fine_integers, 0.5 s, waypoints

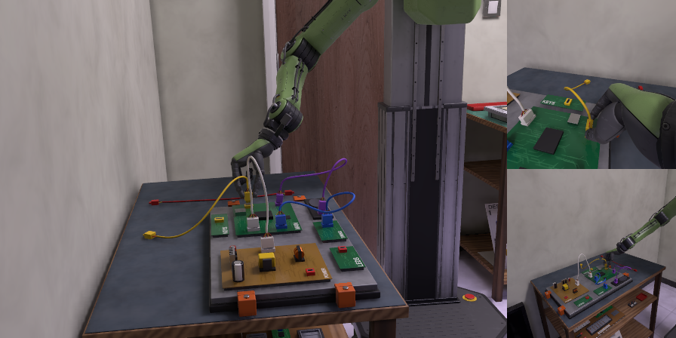R 389 -595 853, 50 -2 -87, -5 -100 -1, 5, tips 10 33 125, 16 62 126, 7 44 66, -10 41 59. Base. Camera 1671 -613 1271, -96 3 -27, 4 100 -5
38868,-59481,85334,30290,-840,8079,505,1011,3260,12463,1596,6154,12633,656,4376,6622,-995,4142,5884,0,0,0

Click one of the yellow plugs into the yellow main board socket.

38750,-59353,85358,30310,463,7598,0,1276,4195,12236,1645,5260,12396,654,4434,6755,-996,4148,6017,0,-1,0
